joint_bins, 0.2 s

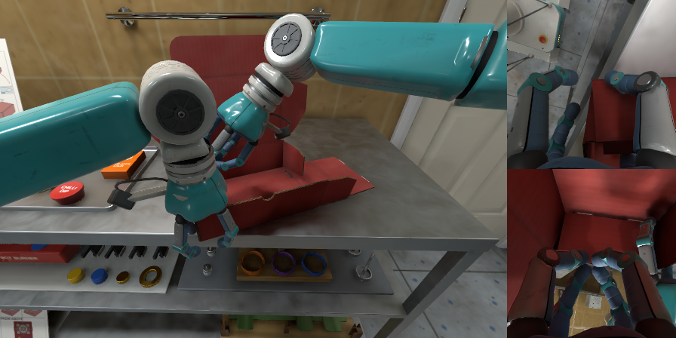R joints 63 15 -57 67 87 -64 -109, 485 71 855, -10 61 -79, -92 25 31, 10, tips 0 -13 121, 9 0 121, 0 11 121, -9 0 121. L joints 42 19 -53 99 44 -102 -47, 385 75 778, 3 -1 -100, 43 90 1, 43, tips 0 28 123, 28 0 123, 0 -28 123, -28 0 123. Torso joints 445. Base. Head 0 34. Camera 165 0 1056, 82 0 -57, 0 -100 0

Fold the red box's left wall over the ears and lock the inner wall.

142 134 115 133 113 110 152 0 128 139 122 113 128 117 128 113 117 143 128 117 128 128 128 128 128 128 128 85 128 128 128 128 128 128 128 128 128 128 128 128 128 128 128 128 128 128
